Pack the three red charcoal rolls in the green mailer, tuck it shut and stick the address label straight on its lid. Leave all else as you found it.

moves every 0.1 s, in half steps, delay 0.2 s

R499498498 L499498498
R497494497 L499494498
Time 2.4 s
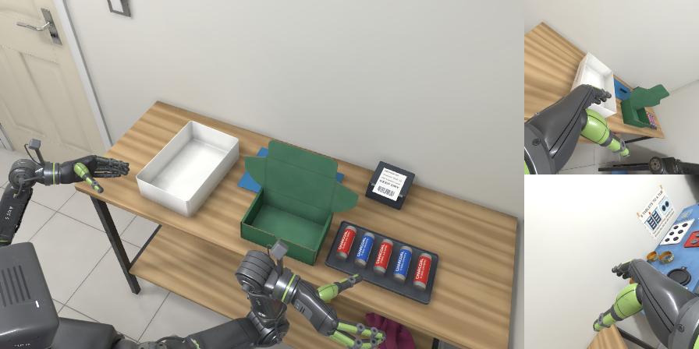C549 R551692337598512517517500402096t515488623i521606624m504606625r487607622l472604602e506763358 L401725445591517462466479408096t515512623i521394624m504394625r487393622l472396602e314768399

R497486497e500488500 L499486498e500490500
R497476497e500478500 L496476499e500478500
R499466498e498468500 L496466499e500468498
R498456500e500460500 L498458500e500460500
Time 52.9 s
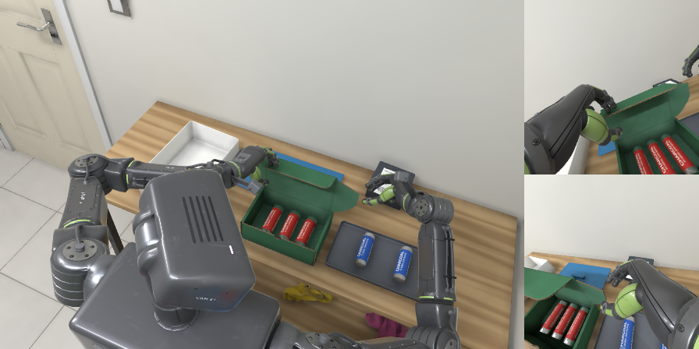C549 R574722433436571529540499592038t516520624i524573626m507573625r490540566l479539560e585715325 L503715444549585521464542416038t515480624i524427625m506427625r490460566l479461559e389692417

L428504558466508486500
L453512565466508486500
L477520568464508487500
L493524570464508487500
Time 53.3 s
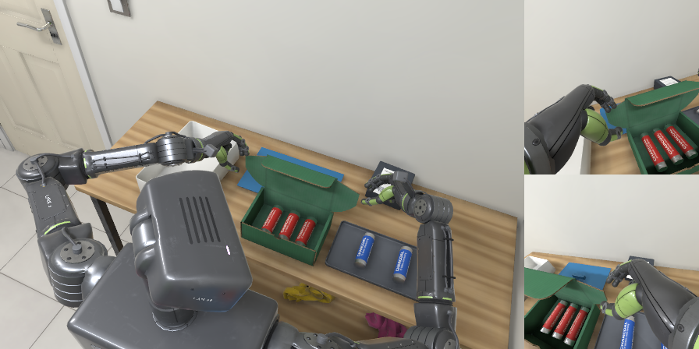C549 R573722433436571529540499592038t516520624i524573626m507573625r490540566l479539560e585716325 L485715456557582498462523410038t515480624i524427625m506427625r490460566l479461559e375686411

R500498498 L506530561468506486500
L514534545474504487500
L515530524483504494500
L508514508492502498500
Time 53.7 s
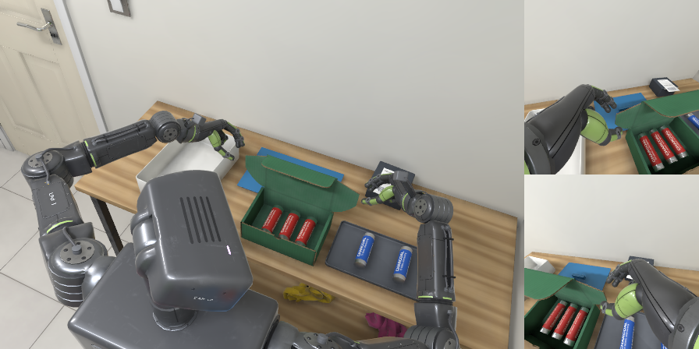C549 R573722433436571529540499591038t516520624i524573626m507573625r490540566l479539560e585716325 L485721470563573475459504409038t515480624i524427625m506427625r490460566l479461559e383689415

L502500499
hold
hold
hold
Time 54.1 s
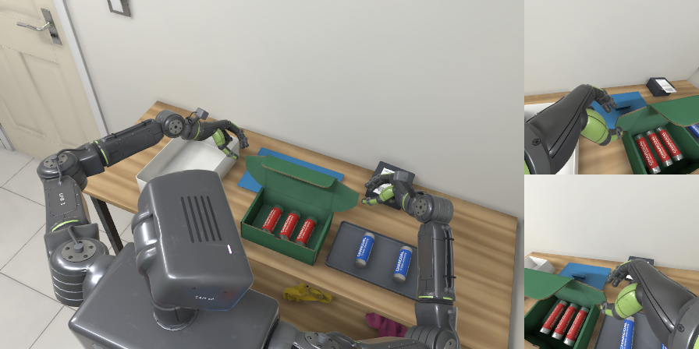C549 R573722433436571529540499592038t516520624i524573626m507573625r490540566l479539560e585716325 L487724472564571470458500409038t515480624i524427625m506427625r490460566l479461559e385691416

R494510507498502501500t499505500i500494500m500495500 L507506504498502500500t500495500i500505500m500505500
R486522515495504503500 L517514508496504501500
R482526514t500505500i500494500m500495500 L520520503498504501500t500495500i500505500m500505500
R481522510t500504500i500494500m500495500 L520520495t500496500i500505500m500505500
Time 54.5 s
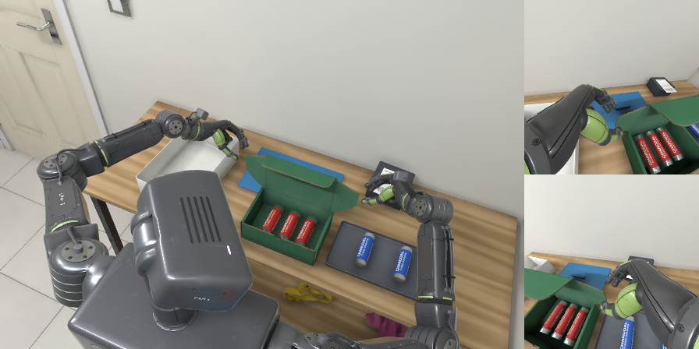C549 R573723434436571529541501591033t515523624i524570626m507571625r490540566l479539560e584716327 L488725473564570469457499410033t515477624i524429625m506430625r490460566l479461559e388692417

R478520505t500504500i500494500m500495500 L519520488t500496500i500505500m500505500
R476518504t500504500i500493500m500495500 L518518486t500496500i500505500m500505500
R480518505t500504500i500493500m500495500 L515516487t500496500i500505500m500505500
R482516506t500504500i500493500m500495500 L515516489t500496500i500505500m500505500e513500505
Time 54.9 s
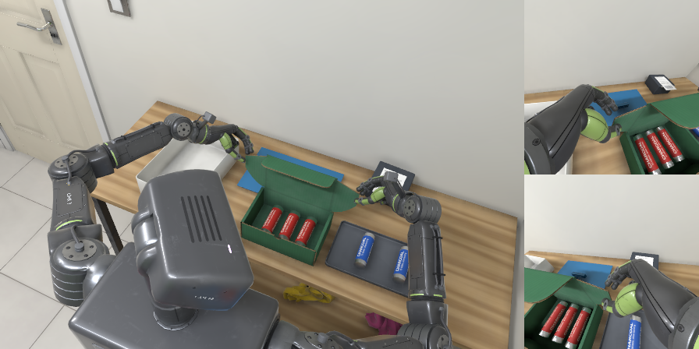C549 R568729437435571528542502591019t515528624i524561626m507564625r490540566l479539560e582719328 L493731472563571468456498410020t515472624i524436625m506437625r490460566l479461559e391694417

R484514504t500504500i500493499m500495500 L515514491t500496500i500506500m500505500
R487512503t500505500i500493499m500495500 L512510493t500495500i500506500m500505500
R489510501t500505500m500495500 L508510492t500495500i500506500m500505500
R492506500t500505500i499500500m500495500 L508506494t500495500i500506500m500505500
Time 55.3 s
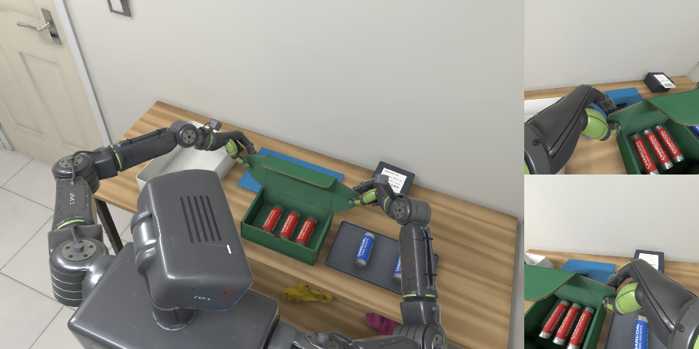C549 R565732438435571529542502591008t515533624i524554626m507558625r490540566l479539560e581721328 L496734470563571468456498410010t515467624i524442626m506442625r490460566l479461559e392694418

R494502499t500505500m500495500 L505504495t500495500i500505500m500505500
R496500499t500505498i499497499m500498499l500500499 Lt500497499i499502499m500501499
R497500497500504500500t501514494i498490496m499494496r500500498l500500498 L499500496500496500500t501488496i498505497m500504497r500500498l500500499
R495500495500508500500t503523489i497485494m499490493r500500497l501500497 L498500493500490502500t502478491i497509495m499508495r500500497l501500497
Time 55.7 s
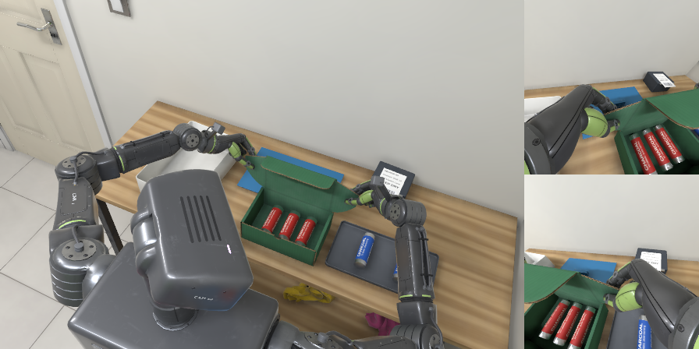C549 R564734438435571529542502591001t515537625i524553626m507553626r490540566l479539560e580721329 L497735469563571468456498410001t515463625i524448626m506447626r490460566l479461559e393695418

R494498490500516500500t503525488m499489493r500500497 L494498490500482502500t503474488i497512494m499511494
R493498488500522498500t503525489i495486494r500500497l501500497 L493498488500476500500r500500497l501499497
R489498485500530498500m498490495r500500497 L494500482500470500500i497513494m499513493r500500497
R487498485499534498500r500500497l500500497 L495500480500466502500l500500498
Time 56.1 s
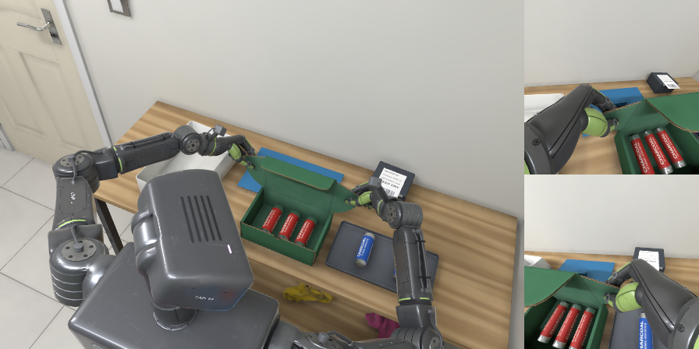C549 R563734437438571534550502587000t516539623i526550625m508552624r490540563l479539557e580723325 L497735468565571474465498406000t515460624i523449625m506447625r490460563l479461557e390692418

R485498484499536498500r500500497 L495500478500462502500r500500497l500500498
R483498486500538498500m497488494l500500498 L495500480500460502500
R481498487500538498500r500501498l500501498 L497500479500460500500t505474488i498511495r500499497l500499498
R478498488500538500500 L501500478500460500500
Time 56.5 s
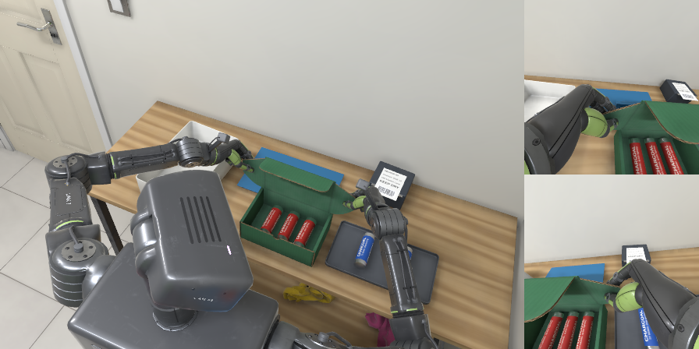C549 R562734435449572548570501571000t514539623i523550625m509553625r490540559l479539554e577728322 L496735465569571491489498401000t513461624i522450624m501448624r490460560l479460554e388696416

R476498488500538500500t506524489m496487492r500501498 L504500476500460500500
R474498489500536498500 L508500477500460502500m504514492r500499498l500499498
R473498493500536498500i497488494m496486491r499501499l500501499 L510500476500460502500
R472498495500538500500 L513500474500460500500
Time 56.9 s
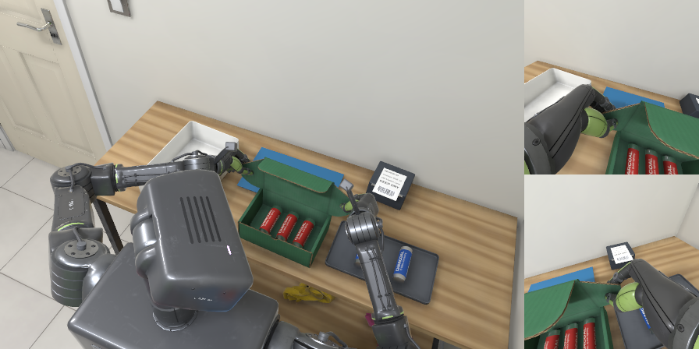C549 R559734432465572561587501548000t513540623i523550625m509554625r491541557l479540552e570734324 L495735462569571512519499402000t512460623i521449625m501447625r490459557l479459552e392702415

R470498495500538500500 L514502475498462500500t505476489i499514494r499499499
R472500495499536498500t510523490i498487494m503486493r500502499l500501499 L514502477498462501500e566518510
R474500498499534498500 L514502479498464501500t503475489m503512494
R475500500498532500500e459504541 L515500481500468502500
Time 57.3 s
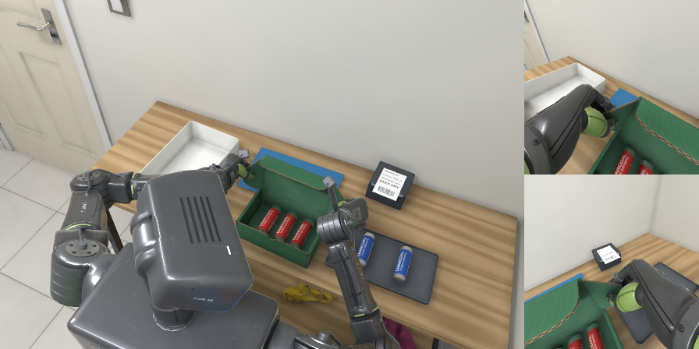C549 R556733431484571568598501522000t511540623i521550625m501554624r490541557l478541551e560739331 L497735459563571532546499411000t515461624i525448625m502449624r490458556l478458551e403707417

R479500501498528500500i500485493m504488494 L514502483500472502500
R483500502500524500500 L514500483500476502500
R487500501500514500500 L509500488498486501500
Rt509523490i502483492m501488493 Lt500474488i493515493m503510494r500499500
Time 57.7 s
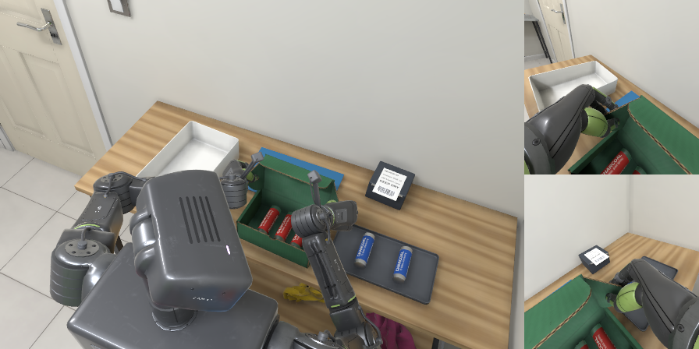C549 R553733431502571570600500497000t512540623i517551625m504553625r490543556l478542551e552739338 L498735456552571547568500426000t516462624i527449625m502450624r490458556l478458551e415710417

L503500495
hold
Rt506523490i499485493m496487493
Rt505519492i499487494m496489493 Lt498478491i492513494m502507496
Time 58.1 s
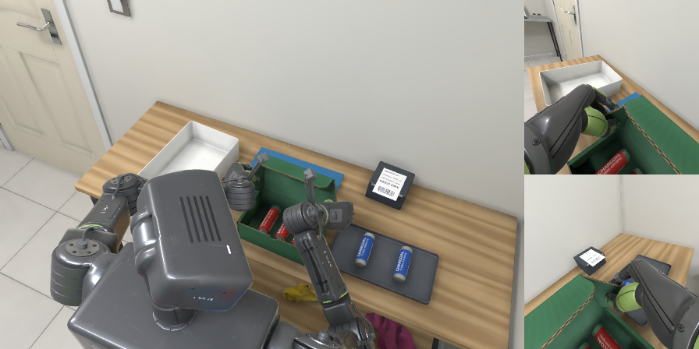C549 R552734431503572570600500495000t514539623i521551625m509552624r490543556l478542551e551739339 L498735456550572548569499428000t517462624i528449625m503451624r490457556l478458551e416710417

R487496493496498501500t502507498i499495498m498496498 L497498495498508501500t499492497i497505498m501503498
R479494486493496502500t500499500i498501500m501501500 L488496497493516502500t500501500i501499500m499499500
R478494488495490503500t500497500i498503500m503503500 L489496495493520502500t501504500i504498500m498498500
R481496493498482501500t500495500i499504500m502504500 L498496491498520500500t500505500i503495500m499496500
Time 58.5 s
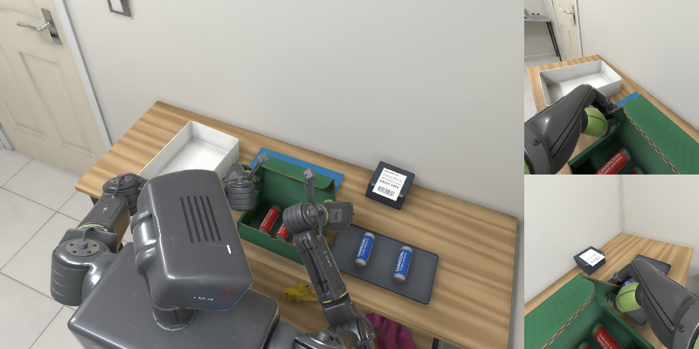C549 R551734430503573569600501495000t513539623i522552626m507553625r490543556l478542551e551740339 L498735456551573546567499426000t516462624i526448625m504449624r490457556l478458551e413710417

R485498494500476502500t501484500i500516499m501515499r500499502l500499501 L505496487500522498500t499515500i501483499m499485500r500501502l500501501e473490500
R487500495500472502500t501482501i500522499m500518499r500498506l501498505 L508496485500526498500t499517500i497479499m501479500r500502506l501502505e469486501
R489498493500470502500t501486501i501520498m498515500r500499504l500499504 L506496485500530500500t499513500i493478497m502481501r500502504l500501504
R487498493500468502500i502516497r500499503l501499506 L503498486498532500500t499506500i493484497m503487500r500503504l500500504
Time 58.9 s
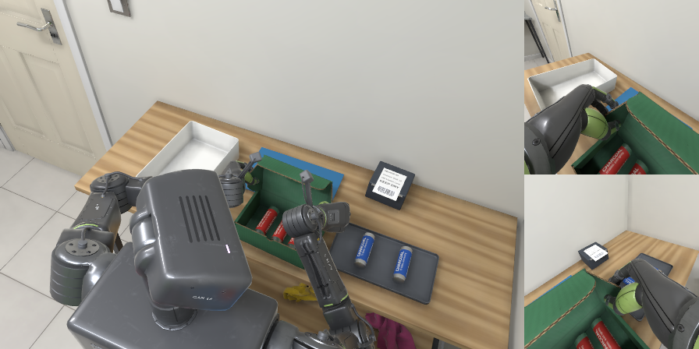C549 R547733428491573567599502511029t514525624i522569626m509569625r490542558l478540552e553740335 L498734453559573534552498415028t516476624i529431625m502434624r490458558l478460552e407708417

R487498495500468502500i502504499r500498504e531494475 L503498486499534498500i496495499m503493500r500502504l500501504
R487500495500468502500i501497501m498499500l501499504e533492475 L503498486499534498500i500504502m503497500l501501504
R489500495501466502500i500494502m498498500r500499503l500500502e531492475 L503496486499532498500i501508502m503500500
R489500495501466504500i500494501m499497500r500500502e529492474 L505496489499532498500i501509502m502503500r500499502
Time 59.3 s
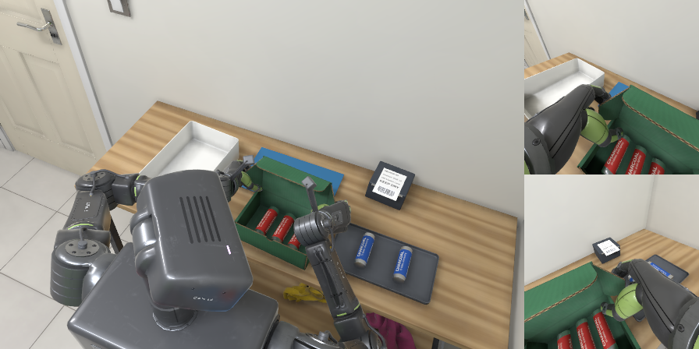C549 R544733427477573564595503531046t514518624i524581624m507578625r490540563l479539558e560739330 L499734450565573520533497406048t515482624i522417623m505420625r490461563l478461557e398705416

R489500495499466504500i500493501e530488479 L505498489500534498500i501509501m500504500
R491502496500466502500i501493500r500501501 L504498491500534498500i501509500m499504500
R492502498500466502500i501492500 L504498493499534498500i501509499
R495500497501466502500m500501500 L501496494500534498500i501508499
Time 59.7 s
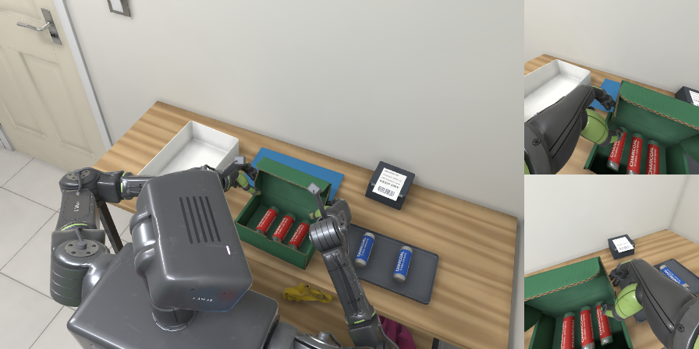C549 R542733426461573557585504553044t514518624i523579626m506575625r490539565l479539559e566737324 L499734448569573504510496401045t515482624i523421626m507423625r490460565l479461559e391702415

R509490498509466498500i500493499 L490490506510534494500
R528484497518466492500i500495499 L479484519519534490500i501502500
R549480494518466492500 L465480535518534492500i501499500e457460489
R564480491514468493500i501500500 L455478540516532496500i501497500e462442495
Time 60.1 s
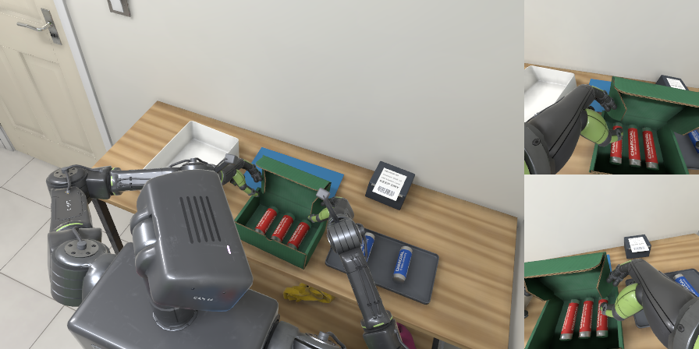C549 R542732426449571549569500572040t514518624i524572625m506576625r490540566l479539559e573733318 L498733448570571489485500401039t515482624i524430625m507425625r490460566l479461559e384698413

R561482496510474494500i501502500 L463480540511526497500i500496500
R543488502507480496500i500504501 L478488532509518496500i499496500
R532492506505484497500i500504500e522472495 L485492527507516498500
R530494505505486497500e519474498 L483494527506516499500
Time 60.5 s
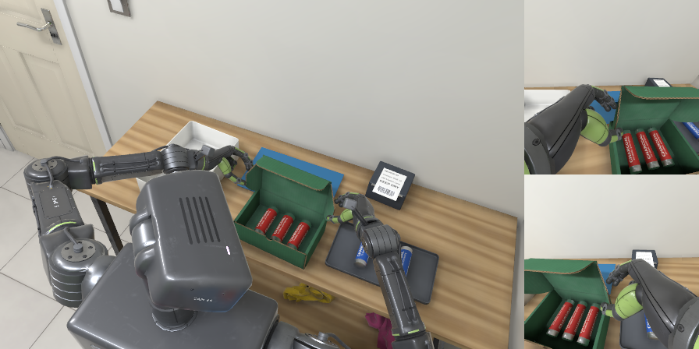C549 R554728425444570544552488585040t514518624i524572625m506576625r490540566l479539559e583724312 L491730456569570482464511407040t515482624i524427625m507425625r490460566l479461559e378688413

R529492509505484495500 L490490531508516500500
R522492520506480493500 L501492531510518500500
R518492527508478492500 L511492530511522499500
R501492537508474492500 L528492521511528499500
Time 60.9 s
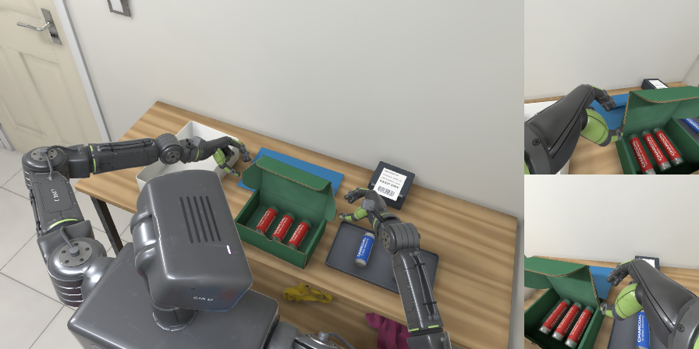C549 R561727428441571539539483591042t514518624i524575625m506576625r490540566l479539559e586719313 L489728464567571478453517414041t515482624i523425625m507425625r490460566l479461559e381685414

R479490544506470491500 L547492510512532501500
R460492544500470492500 L561494496507530504500
R454496536495472495500 L561496486501528506500e572504526
R453498523495480497500 L549496477499520506500
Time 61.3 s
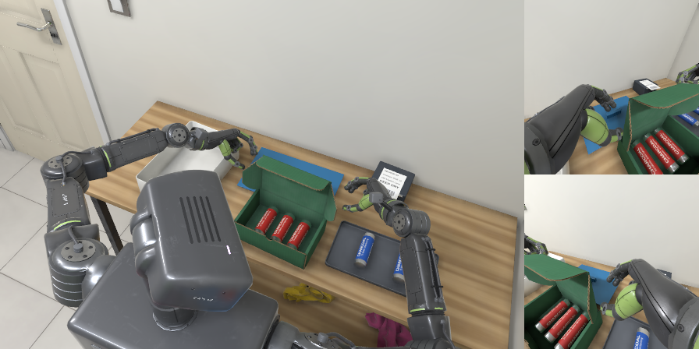C549 R558726437438573529518478596042t514518624i524575625m506576625r490540566l479539559e583718326 L498728467561573468435522427041t515482624i523425625m507425625r490460566l479461559e392694418

R458498510 L535496474
R469500492507500496500t501500500 L515500471507500498500
R478502480518500492500 L499500471518498492500
R480506466520500493500t503501500 L487504462521500491500t503499500
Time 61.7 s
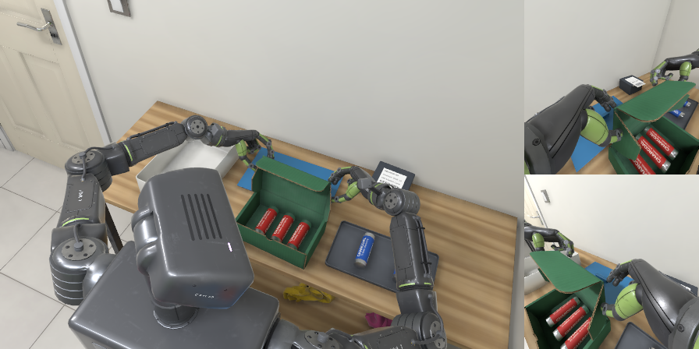C549 R550726440437575522509480597043t513518624i524575625m506576625r490540566l479539559e581718332 L505728463556574463429520433042t513482624i523425625m507425625r490460566l479461559e398693420

R477510453516500494500 L481510452516500492500
R476516449514500493500 L478516449514500493500
R477522451516500494500t503500500 L478522449516500492500
R478528455516500494500 L478528454516500492500
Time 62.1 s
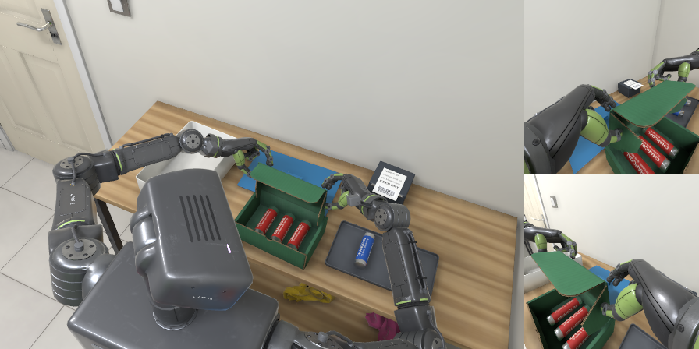C549 R546728433442575531508467594042t514519624i524575625m506576625r490540566l479539559e582722321 L502729455560575473430533436042t514482624i523425625m507425625r490460566l479461559e388696416

R479532460516500494500 L482532456516500492500t502500501
R480534462510498494500t502500500 L483536461
R484534465 L484536465502502500500
R487532470494494501500 L486532472496506507500e494510492
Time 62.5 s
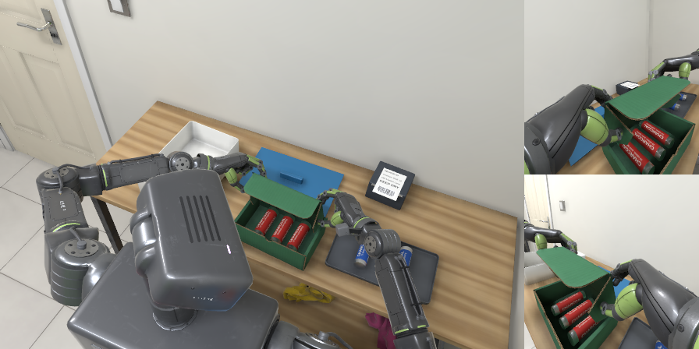C549 R541734424446574540506456589042t515519624i524576625m506576625r490540566l479539559e581726309 L498735446565574482433545441042t515482625i524424625m507425625r490460566l479461559e381700410

R490530475487490501500t499500500i499499501 L490528475491512510500i500502501e500502500
R495526480481486502500 L490526481487514511500m499500501e507504504
R498524483479486503500 L493524486483514512500t502499499e513502507
R498522485478488505500i499498500m500498500 L495522488482512514500t502498499i500501500e515502508
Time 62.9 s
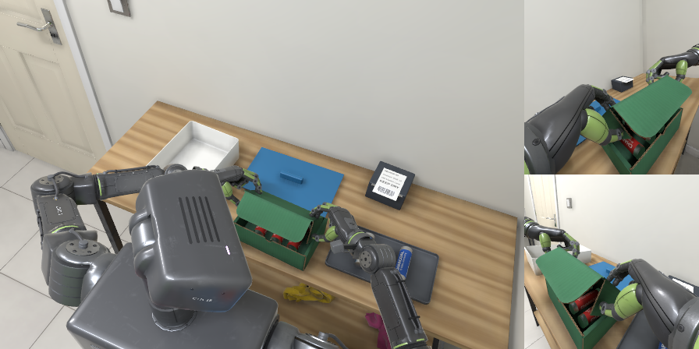C549 R539741418444576533501460592043t516519624i524576626m506576625r490540566l479539559e582726307 L494742440560576475427539444043t515483625i524424626m507424625r490460566l479461559e380702409

R497520487478490505500i500500499 L495520488483510512500i500500499m500502500
R499516489484494504500m500496500 L496514491487506509500
R498510493491498504500 L498508493492502506500t502496500m500503500
R497506495m500495500 Li500499500
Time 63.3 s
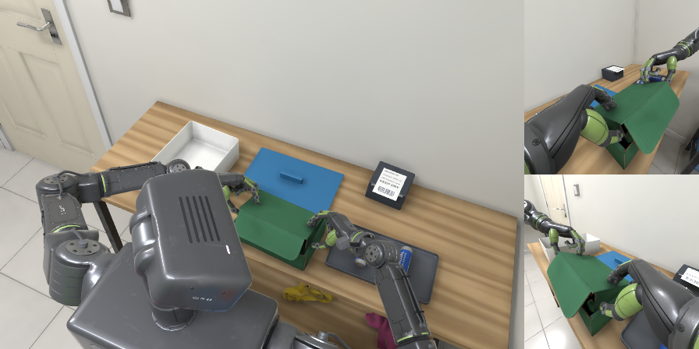C549 R538746415439578516494475597043t515519624i523575625m506578625r490540566l479539559e582725310 L492748438550577461420525446045t514484624i524426625m507423626r490460566l479461559e382703410

Lm499503499
Rm500495499 Lt504494499m499504499
Rm500494499
R499500498m499494499 Lt505497499i500497500m499500499
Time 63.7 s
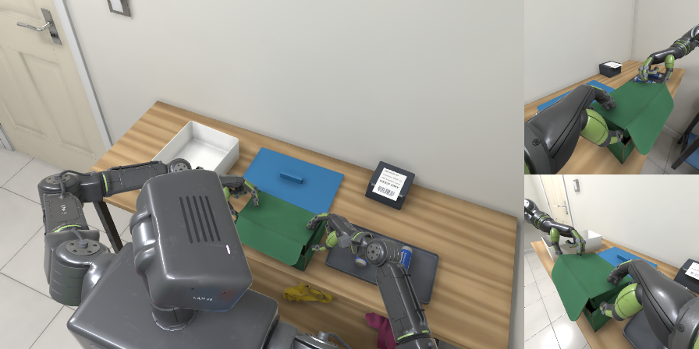C549 R538746415438577515494477597043t515519624i523575625m507577626r490540566l479539559e582725310 L492748437549577460419523446045t513484625i524425625m507423626r490460566l479461559e382702411

R504478499499494494500 L497476503504494501500t505505500i500490500m499492499
R514448503501488486500 L489448510510488502500t505506500m499490499
R516434512503482478500 L485436509514482503500t503507500m500492500
R514436520504478474500 L481444502516478504500t499504500
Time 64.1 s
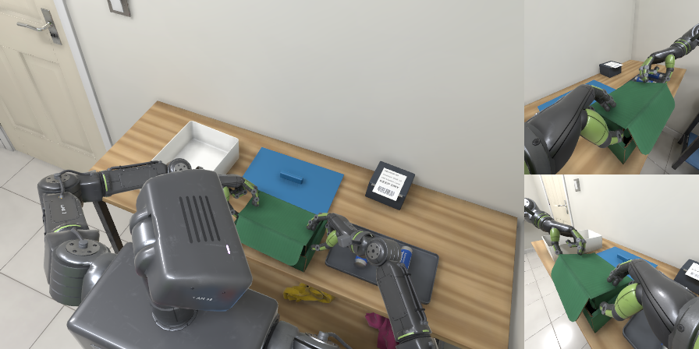C549 R539742415441580512489477597040t515519624i523575625m506573625r490540566l479539559e584722312 L491743439550579464421524443055t518488624i524417625m506417625r490460566l479461559e380698411

R508446527504476474500m500502500 L481450495516480504500t497502500m501500501
R500466535504476474500m500504500 L482462489514482503500
R492488539504478474500 L485472484514482503500
R489496543504476474500 L488476483514482503500
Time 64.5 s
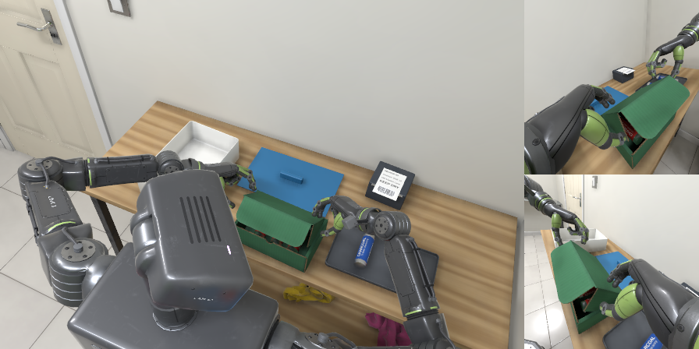C549 R542732419454589507471478593040t515519624i523575625m506573625r490540566l479539559e585716325 L488734439552583479428529437062t516492624i524415625m506414625r490460566l479461559e374687410

R489498553506472468500 L486472482515478506500
R487498563507468463500 L485468478519474507500
R486500567508464459500 L495468472521472505500
R484502566508464459500 L511472466524474504500
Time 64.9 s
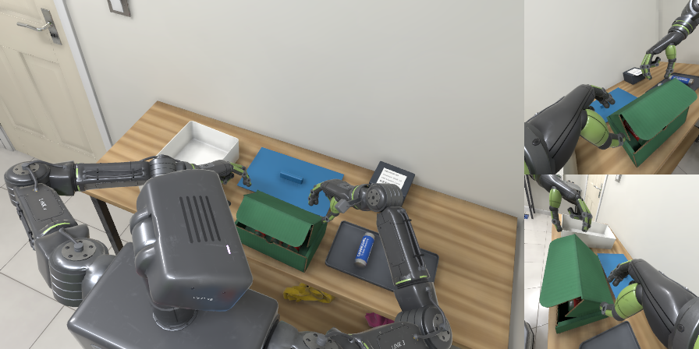C549 R540732430474597503449484585042t515519624i523575625m506575625r490540566l479539559e580711342 L485728436551586496437534430062t516492624i524415625m506415625r490460566l479461559e369690405

R482510564508464459500 L540482456524476502500
R481522559510464459500 L564494448523478499500
R477538550509468463500 L582500442523480499500e621576544
R476550539508472467500 L584502442523482499500
